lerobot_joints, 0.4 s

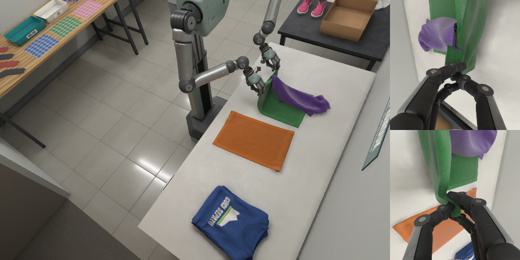R joints 8 29 -54 117 26 -78 32, 488 -103 982, 57 1 -82, 82 2 57, 1, tips 0 -9 143, 23 -5 144, 0 9 149, -23 -7 141. L joints 56 41 -95 118 -52 -68 144, 478 133 975, 58 1 -81, -81 -1 -58, 0, tips 0 5 142, 23 11 141, 0 -13 150, -23 7 141. Torso joints 939. Base. Camera 885 -1110 2266, -40 37 -84, 82 56 -14
{"right_j1.pos": 8.4, "right_j2.pos": 29.0, "right_j3.pos": -53.7, "right_j4.pos": 117.3, "right_j5.pos": 25.9, "right_j6.pos": -77.6, "right_j7.pos": 32.3, "right_grip.pos": 0, "right_thumb_x.pos": 0.0, "right_thumb_y.pos": -8.9, "right_thumb_z.pos": 142.8, "right_index_x.pos": 23.0, "right_index_y.pos": -5.1, "right_index_z.pos": 143.8, "right_middle_x.pos": 0.0, "right_middle_y.pos": 9.3, "right_middle_z.pos": 148.7, "right_ring_x.pos": -23.0, "right_ring_y.pos": -7.2, "right_ring_z.pos": 141.2, "left_j1.pos": 56.2, "left_j2.pos": 40.9, "left_j3.pos": -94.7, "left_j4.pos": 117.8, "left_j5.pos": -52.3, "left_j6.pos": -67.7, "left_j7.pos": 144.4, "left_grip.pos": 0, "left_thumb_x.pos": 0.0, "left_thumb_y.pos": 5.0, "left_thumb_z.pos": 142.5, "left_index_x.pos": 23.0, "left_index_y.pos": 11.3, "left_index_z.pos": 140.6, "left_middle_x.pos": 0.0, "left_middle_y.pos": -12.5, "left_middle_z.pos": 149.5, "left_ring_x.pos": -23.0, "left_ring_y.pos": 7.4, "left_ring_z.pos": 141.0, "t1.pos": 938.8, "forward.pos": 0.0, "left.pos": 0.0, "turn_left.pos": 0.0}

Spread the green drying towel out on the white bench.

{"right_j1.pos": 3.6, "right_j2.pos": 30.1, "right_j3.pos": -56.4, "right_j4.pos": 115.2, "right_j5.pos": 27.2, "right_j6.pos": -74.2, "right_j7.pos": 33.8, "right_grip.pos": 0, "right_thumb_x.pos": 0.0, "right_thumb_y.pos": 8.9, "right_thumb_z.pos": 132.2, "right_index_x.pos": 23.0, "right_index_y.pos": -12.1, "right_index_z.pos": 139.9, "right_middle_x.pos": 0.0, "right_middle_y.pos": -9.4, "right_middle_z.pos": 140.3, "right_ring_x.pos": -23.0, "right_ring_y.pos": -7.7, "right_ring_z.pos": 141.0, "left_j1.pos": 52.9, "left_j2.pos": 39.8, "left_j3.pos": -100.8, "left_j4.pos": 115.9, "left_j5.pos": -44.9, "left_j6.pos": -68.7, "left_j7.pos": 142.2, "left_grip.pos": 0, "left_thumb_x.pos": 0.0, "left_thumb_y.pos": -12.0, "left_thumb_z.pos": 132.2, "left_index_x.pos": 23.0, "left_index_y.pos": 12.3, "left_index_z.pos": 140.5, "left_middle_x.pos": 0.0, "left_middle_y.pos": 9.4, "left_middle_z.pos": 140.7, "left_ring_x.pos": -23.0, "left_ring_y.pos": 7.2, "left_ring_z.pos": 141.1, "t1.pos": 939.1, "forward.pos": -0.1, "left.pos": -0.1, "turn_left.pos": 0.0}
